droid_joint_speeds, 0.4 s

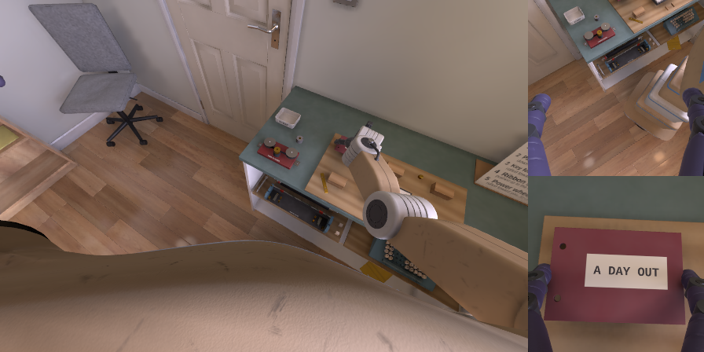R joints 36 -10 2 45 32 -43 85, 583 -286 39, 51 -22 -83, -39 -92 0, 126, tips 0 -70 147, 0 72 147. L joints 77 122 -12 140 -62 67 -164, 175 328 524, 40 -51 -76, -80 -60 -2, 126, tips 0 75 146, 0 -74 147. Torso joints 598. Base. Head 8 62. Camera 78 12 668, 46 7 -89, 15 -99 0

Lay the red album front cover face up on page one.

[-0.45, 0.11, -0.25, 1.17, 0.47, -0.68, -0.47, 0.12, 0.000, 0.000, 0.000, 0.000, 0.000, 0.000, 0.02, 0.00, -0.01, 0.01, 0.00, 0.00, 0.00, 0.00, 0.000, 0.000, 0.000, 0.000, 0.000, 0.000, 0.003, 0.000, 0.000, 0.000, 0.00, 0.00]
